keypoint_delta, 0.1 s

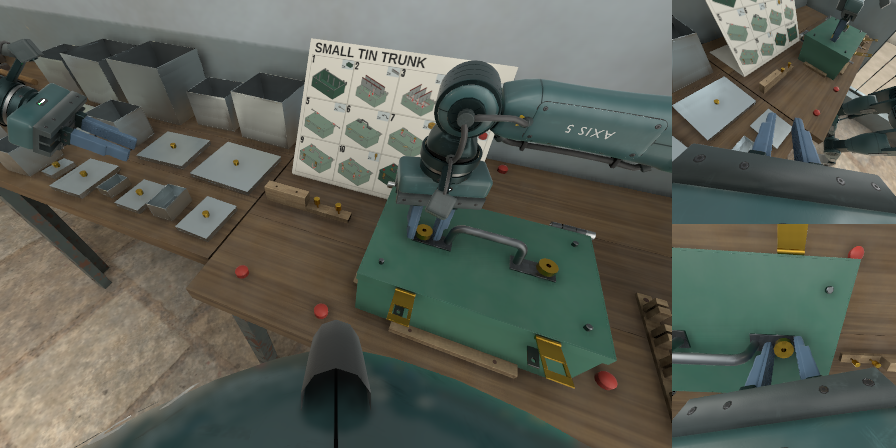R 138 356 307, 0 100 0, -99 0 10, 29. L -352 287 430, 82 57 8, 9 0 -100, 24. Base. Head 0 48. Camera 1285, 0 74 67, 100 0 0

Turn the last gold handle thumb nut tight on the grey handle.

R500500500497500523504500476 L500500500500500500500500500 E500500
